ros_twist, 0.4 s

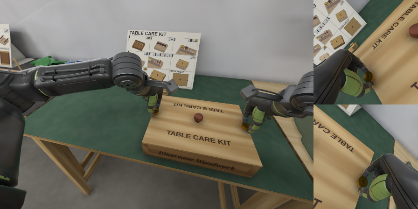R 465 -205 88, -1 0 -100, 100 0 -1, 11, tips 12 28 125, 18 63 125, 7 45 69, -10 42 62, -22 41 55. L 467 110 91, 1 0 -100, -98 21 -1, 11, tips 15 -29 124, 15 -65 125, 7 -45 63, -10 -43 56, -22 -42 51. Base. Camera 105 19 416, 76 18 -63, 22 -97 0

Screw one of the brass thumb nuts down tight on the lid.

right_twist: {linear: {x: 0.000, y: 0.000, z: 0.000}, angular: {x: 0.00, y: 0.00, z: 0.00}}
right_gripper: {position: 0.018}
right_thumb: {thumb_x: -0.008, thumb_y: -0.039, thumb_z: 0.006}
right_index: {index_x: -0.004, index_y: 0.036, index_z: 0.007}
right_middle: {middle_x: 0.000, middle_y: 0.000, middle_z: 0.000}
right_ring: {ring_x: 0.000, ring_y: 0.000, ring_z: 0.000}
right_little: {little_x: 0.000, little_y: 0.000, little_z: 0.000}
left_twist: {linear: {x: 0.000, y: 0.000, z: 0.000}, angular: {x: 0.00, y: 0.00, z: 0.00}}
left_gripper: {position: 0.000}
left_thumb: {thumb_x: 0.000, thumb_y: 0.000, thumb_z: 0.000}
left_index: {index_x: 0.000, index_y: 0.000, index_z: 0.000}
left_middle: {middle_x: 0.000, middle_y: 0.000, middle_z: 0.000}
left_ring: {ring_x: 0.000, ring_y: 0.000, ring_z: 0.000}
left_little: {little_x: 0.000, little_y: 0.000, little_z: 0.000}
cmd_vel: {linear: {x: 0.000, y: 0.000}, angular: {z: 0.000}}
